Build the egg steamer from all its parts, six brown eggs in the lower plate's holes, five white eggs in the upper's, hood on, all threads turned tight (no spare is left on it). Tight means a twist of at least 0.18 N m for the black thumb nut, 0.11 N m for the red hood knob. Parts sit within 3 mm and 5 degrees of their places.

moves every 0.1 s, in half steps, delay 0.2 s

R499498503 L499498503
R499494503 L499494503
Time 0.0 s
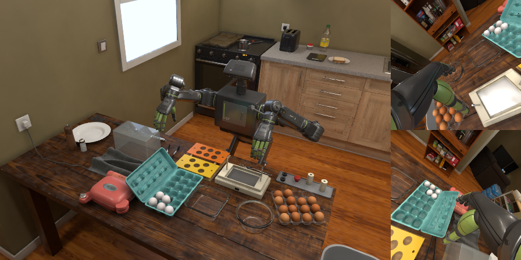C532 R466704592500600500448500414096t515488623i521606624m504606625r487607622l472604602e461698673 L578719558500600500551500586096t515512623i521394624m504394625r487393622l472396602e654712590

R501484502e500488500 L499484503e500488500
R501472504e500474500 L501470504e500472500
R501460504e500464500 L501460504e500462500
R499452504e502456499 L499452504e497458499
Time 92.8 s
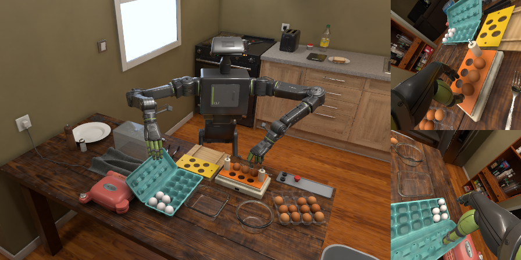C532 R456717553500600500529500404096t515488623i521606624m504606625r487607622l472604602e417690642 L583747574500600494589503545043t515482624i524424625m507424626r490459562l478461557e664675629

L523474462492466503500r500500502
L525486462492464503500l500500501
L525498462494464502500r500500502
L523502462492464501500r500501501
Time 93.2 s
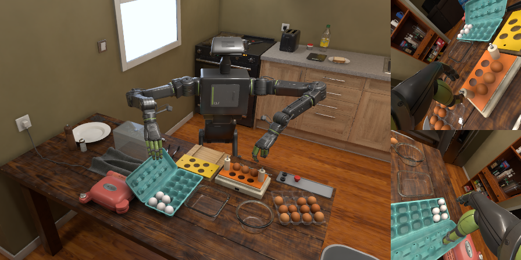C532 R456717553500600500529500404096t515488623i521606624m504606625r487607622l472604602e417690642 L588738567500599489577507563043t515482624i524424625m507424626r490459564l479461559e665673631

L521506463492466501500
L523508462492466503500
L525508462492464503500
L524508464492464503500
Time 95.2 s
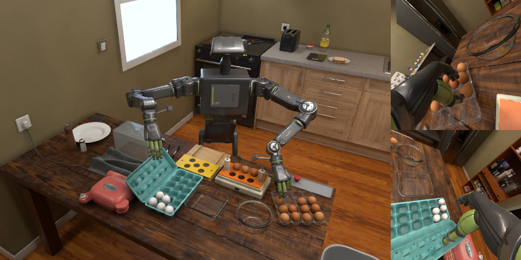C532 R456717553500600500529500404096t515488623i521606624m504606625r487607622l472604602e417690642 L607767534514596476489526596043t515482624i524424625m507424626r490460566l479461560e651694614

L502508499t500504500i500496500m499497500
L502520499
L500530500501498502500
L500534500
L500532500500500500500
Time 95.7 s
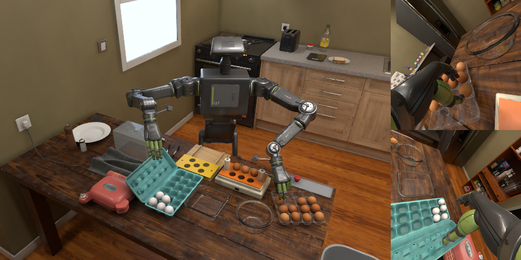C532 R456717553500600500529500404096t515488623i521606624m504606625r487607622l472604602e417690642 L607770534514596476489526596049t514485624i524421625m506421626r490460566l479461560e650696614

L501526502
L501514504
hold
hold
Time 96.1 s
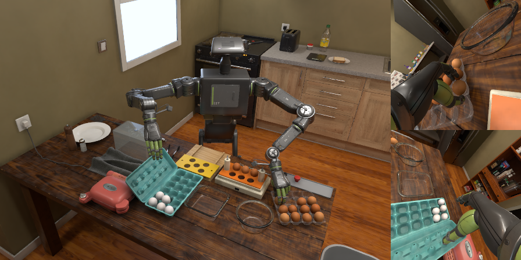C532 R456717553500600500529500404096t515488623i521606624m504606625r487607622l472604602e417690642 L607777534514596476488525596050t514486624i524420625m506421626r490460566l479461560e649700613

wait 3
L502496499
hold
L503498501
hold
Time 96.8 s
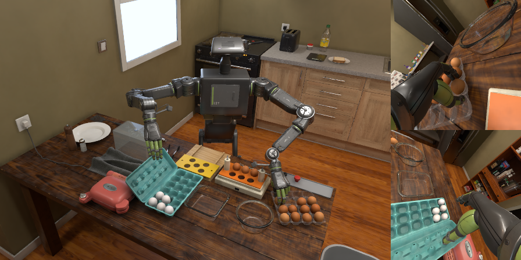C532 R456717553500600500529500404096t515488623i521606624m504606625r487607622l472604602e417690642 L607777534514596476488526596050t514486624i524420625m506421626r490460566l479461560e649700613

hold
Lt501494500i500505500m500506500
hold
Li500505500m500506500
Lt500496500i500505500m500506500
Lt500496500i500505500m500506500
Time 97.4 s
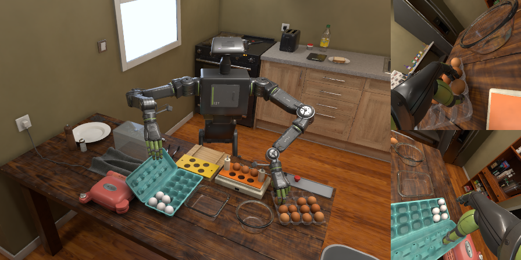C532 R456717553500600500529500404096t515488623i521606624m504606625r487607622l472604602e417690642 L607777534514596476488526596041t515482624i524425625m506426626r490460566l479461560e649700613

Lt500496500i500505500m500501499
L501498502i499502499m500503498
Lt501490498i499504499m500506498r500499498l500500498
Lt501485497i499506499m500508498r500500497l501500497
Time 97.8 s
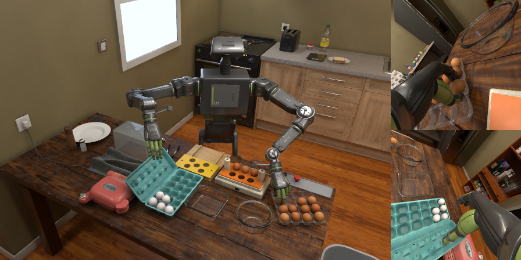C532 R456717553500600500529500404096t515488623i521606624m504606625r487607622l472604602e417690642 L607777533514596476488526596037t515480625i524428626m506428625r490460566l479461560e649700613

Lt501488497i499505499m500506498
Lt500488497i499507499m500507498r500500497l501499497
Lr500500497
Ll500500498
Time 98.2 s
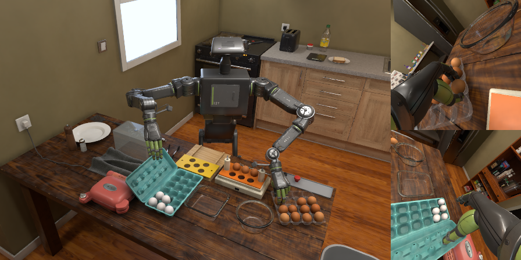C532 R456717553500600500529500404096t515488623i521606624m504606625r487607622l472604602e417690642 L607777534514596476488526596035t515479624i524428625m506429625r491460562l479460556e649700613

Lr499500497l500500498
hold
L501496502r500499497l500499498
L504488501
L506476498e504484501
L504456499t501487498r499499499l500499498e506472500
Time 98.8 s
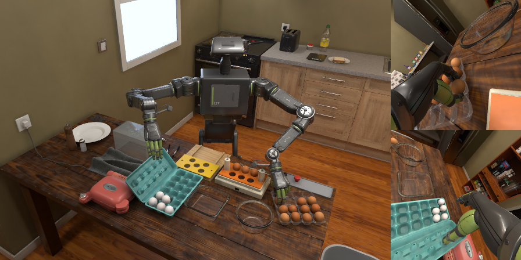C532 R456717553500600500529500404096t515488623i521606624m504606625r487607622l472604602e417690642 L607776533514596476488526596035t515479624i524429625m506429625r490459558l479460553e649699613

L501440502e509464501
L501432502t501485497m500507498r499499499
L501430502t501483497i499507499m500508498r500499499
L499426504t501482496i499508498m500509498
